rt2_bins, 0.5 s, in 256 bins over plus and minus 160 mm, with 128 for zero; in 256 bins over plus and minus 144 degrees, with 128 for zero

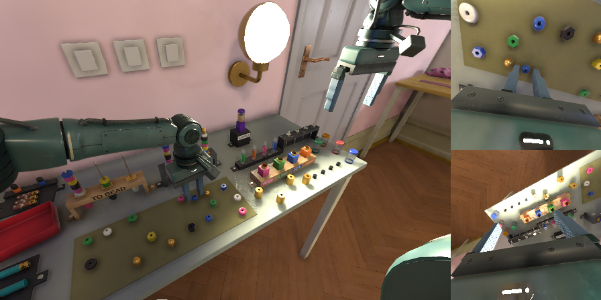R 439 -445 1032, 0 0 -100, 0 100 0, 110. L 484 -47 790, 0 0 -100, -31 95 0, 28. Base. Camera 113 -26 1208, 77 -24 -59, -30 -96 0

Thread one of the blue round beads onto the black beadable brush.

0 128 128 128 128 128 128 0 128 128 120 128 128 128 191 128 128 128
